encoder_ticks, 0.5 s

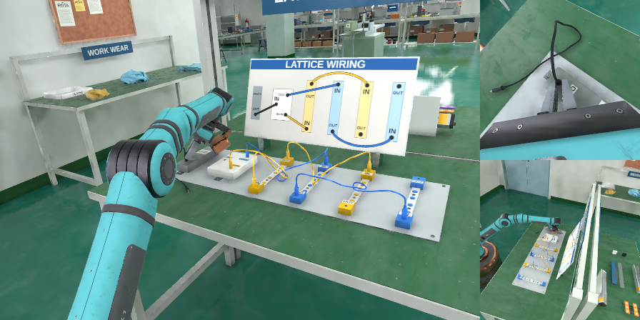R joints -7 44 50 33 103 62, 975 228 53, -35 49 -80, 80 60 2, 10. Camera -28 -393 503, 85 36 -39, 35 -93 -9
1970,2552,2614,2421,3221,2758,10

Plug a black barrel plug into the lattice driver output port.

1969,2555,2609,2419,3230,2764,0
